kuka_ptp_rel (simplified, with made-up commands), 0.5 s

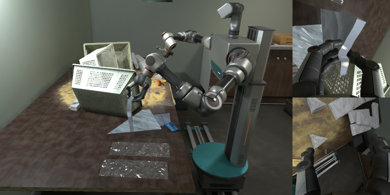R joints 87 73 -82 123 -129 115 -41, 460 -497 929, 21 -66 -72, -26 -75 61, 126, tips 0 -75 145, 23 74 147, 0 74 147, -23 74 147. L joints 54 46 -26 94 -133 98 27, 669 376 941, 51 6 -86, 85 11 51, 14, tips 0 19 144, 23 -7 145, 0 -13 145, -23 -5 144. Torso joints 596. Base. Camera 586 1458 1429, 1 -91 -41, -100 -1 1

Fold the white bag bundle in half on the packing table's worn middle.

L: GRIP(0.3)
